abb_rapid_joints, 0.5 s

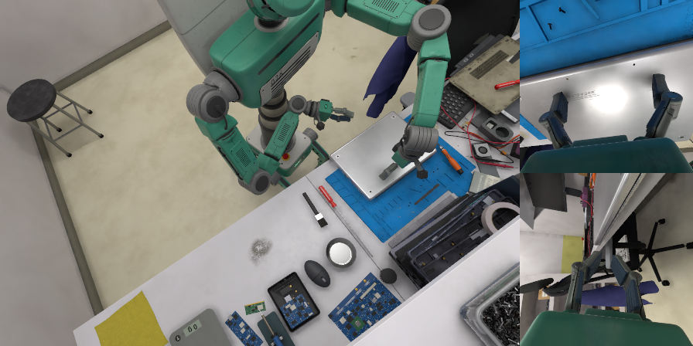R joints 27 10 87 120 -44 75 -20, 310 116 777, 82 52 -23, -21 -10 -97, 18. L joints 92 8 70 72 98 72 -132, 566 41 774, 0 0 -100, -25 -97 0, 116. Torso joints 233. Base. Camera 544 -502 1767, -33 20 -92, 74 66 -12
T_ROB_R: MoveAbsJ [26.6,10.2,87.0,120.2,-43.7,75.0,-19.9], vmax, fine, tool0;
T_ROB_R: g_MoveTo 18.0;
T_ROB_L: MoveAbsJ [92.4,8.2,70.5,72.1,98.1,72.3,-132.0], vmax, fine, tool0;
T_ROB_L: g_MoveTo 116.0;
Set_torso [232.7];
Set_base [0.0,0.0,0.0];

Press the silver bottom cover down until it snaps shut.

T_ROB_R: MoveAbsJ [26.7,10.2,86.8,120.1,-44.1,74.9,-19.8], vmax, fine, tool0;
T_ROB_R: g_MoveTo 58.0;
T_ROB_L: MoveAbsJ [97.4,10.8,72.4,77.9,100.6,75.8,-129.6], vmax, fine, tool0;
T_ROB_L: g_MoveTo 115.6;
Set_base [0.0,0.2,0.0];
